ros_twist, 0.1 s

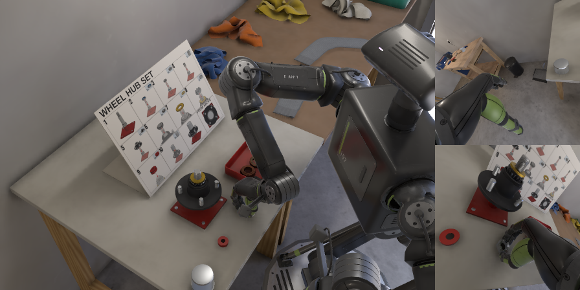R 353 -48 16, 0 -2 -100, 49 -87 1, 24, tips 14 26 124, 23 66 126, 6 63 125, -10 41 57, -22 41 52. L 400 362 224, 0 0 -100, -100 0 0, 96, tips 15 12 123, 21 -106 124, 4 -106 125, -13 -107 122, -28 -104 102. Base. Camera 539 612 989, -11 -68 -72, -99 16 0

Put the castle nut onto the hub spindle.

right_twist: {linear: {x: 0.000, y: 0.000, z: 0.000}, angular: {x: 0.00, y: 0.00, z: 0.00}}
right_gripper: {position: 0.009}
right_thumb: {thumb_x: 0.000, thumb_y: 0.000, thumb_z: 0.000}
right_index: {index_x: 0.000, index_y: 0.000, index_z: 0.000}
right_middle: {middle_x: 0.000, middle_y: 0.000, middle_z: 0.000}
right_ring: {ring_x: 0.000, ring_y: 0.000, ring_z: 0.000}
right_little: {little_x: 0.000, little_y: 0.000, little_z: 0.000}
left_twist: {linear: {x: 0.000, y: 0.000, z: 0.000}, angular: {x: 0.00, y: 0.00, z: 0.00}}
left_gripper: {position: 0.096}
left_thumb: {thumb_x: 0.000, thumb_y: 0.000, thumb_z: 0.000}
left_index: {index_x: 0.000, index_y: 0.000, index_z: 0.000}
left_middle: {middle_x: 0.000, middle_y: 0.000, middle_z: 0.000}
left_ring: {ring_x: 0.000, ring_y: 0.000, ring_z: 0.000}
left_little: {little_x: 0.000, little_y: 0.000, little_z: 0.000}
cmd_vel: {linear: {x: 0.000, y: 0.000}, angular: {z: 0.00}}
